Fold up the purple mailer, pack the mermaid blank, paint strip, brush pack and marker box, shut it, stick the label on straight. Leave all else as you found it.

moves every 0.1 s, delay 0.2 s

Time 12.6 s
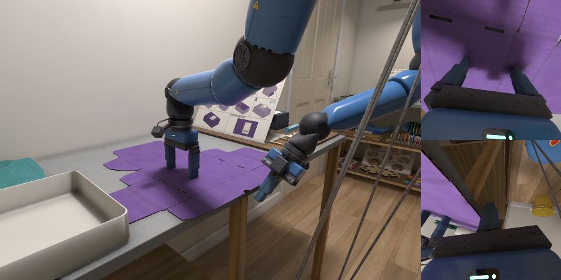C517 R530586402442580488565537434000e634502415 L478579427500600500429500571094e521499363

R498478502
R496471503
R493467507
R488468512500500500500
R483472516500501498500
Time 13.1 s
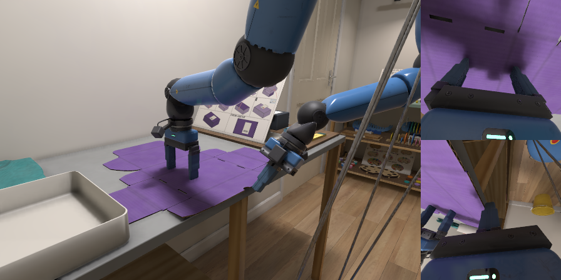C517 R528576403442581488566537434000e637501415 L478579427500600500429500571094e521499363

R478476520500502495500
R474481524500503493500
R472490525500503491500
R473497525500503491500
R476503523500502493500
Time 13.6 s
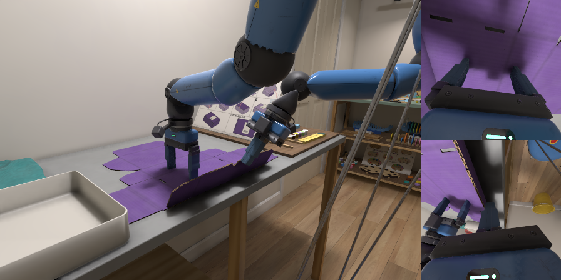C517 R519563413450586489567530433000e625504413 L478579427500600500429500571093e521499363

R480507519
R484509515500500499500
R488508511
R492506507
R498502504
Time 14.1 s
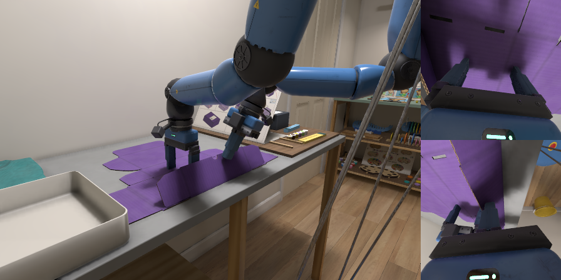C517 R509566423458590489569523431000e611504414 L478579427500600500429500571093e521499363

R517492498501501500500
R537486493502501498500
R547490493504501492500
R547496497505502486500
R543501500506503484500
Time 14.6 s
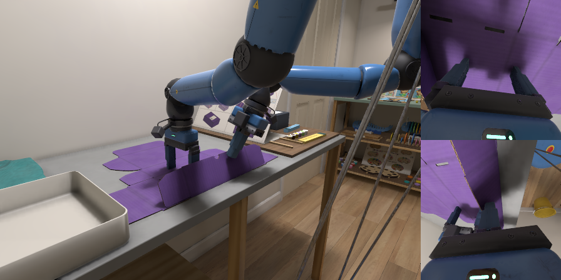C517 R519563422460591491569523431000e622504412 L478579427500600500429500571093e521499363

R540504503507503483500
R540509507506503483500
R539516512504502483500
R533525521500501487500
R524530526496501492500
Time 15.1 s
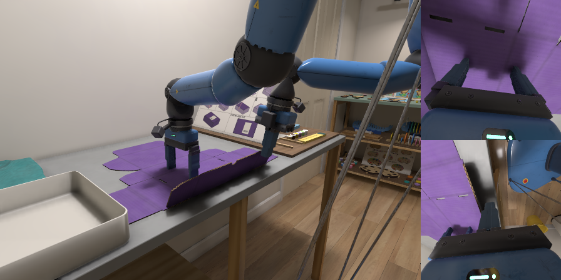C517 R542565424489599503570510429000e628503412 L478579427500600500429500571093e521499363

R513522518497500496500
R502509507
R498502502500500499500
hold
R499500500
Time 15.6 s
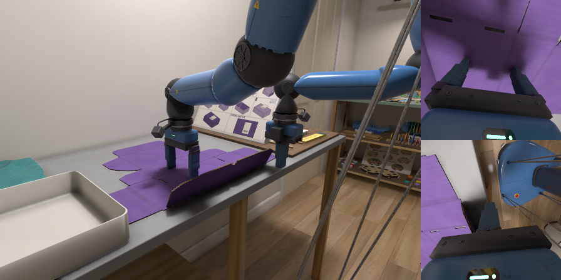C517 R551575432500600500571500429000e627503410 L478579427500600500429500571093e521499363

hold
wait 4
R498500500
hold
hold
hold
